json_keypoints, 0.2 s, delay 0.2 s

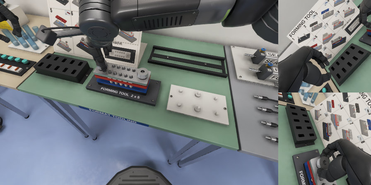R 493 129 98, 0 0 -100, 90 44 -1, 28, tips 15 22 124, 23 65 125, 6 65 125, -10 40 63, -21 39 57. L 530 392 181, 7 -4 -100, -84 53 -8, 18, tips 15 -30 125, 24 -63 126, 6 -63 125, -10 -40 66, -21 -39 60. Camera 159 2 397, 58 -1 -81, 0 -100 0
{"right": {"points": [493.6, 129.4, 217.9, 471.6, 118.5, 98.0, 514.7, 139.3, 97.7], "thumb": [14.7, 21.7, 124.2], "index": [23.4, 64.6, 125.1], "middle": [6.3, 64.6, 125.0], "ring": [-10.0, 39.9, 63.5], "little": [-21.0, 39.5, 57.3]}, "left": {"points": [521.7, 396.9, 300.8, 513.9, 402.3, 179.7, 545.9, 382.0, 182.7], "thumb": [15.0, -30.3, 124.7], "index": [24.0, -63.4, 125.7], "middle": [6.4, -63.3, 125.4], "ring": [-9.8, -40.0, 66.1], "little": [-21.1, -39.0, 59.5]}}

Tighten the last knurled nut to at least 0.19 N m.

{"right": {"points": [494.0, 128.4, 218.4, 478.4, 125.0, 98.3, 510.0, 131.5, 98.4], "thumb": [17.7, 51.7, 114.2], "index": [21.4, 47.6, 119.1], "middle": [5.3, 47.6, 118.0], "ring": [-9.9, 39.9, 58.9], "little": [-20.9, 39.5, 54.6]}, "left": {"points": [522.0, 397.3, 300.6, 514.1, 402.6, 179.5, 546.2, 382.4, 182.5], "thumb": [15.1, -29.7, 124.0], "index": [24.0, -63.5, 125.7], "middle": [6.6, -64.1, 125.3], "little": [-20.8, -39.0, 59.6]}}
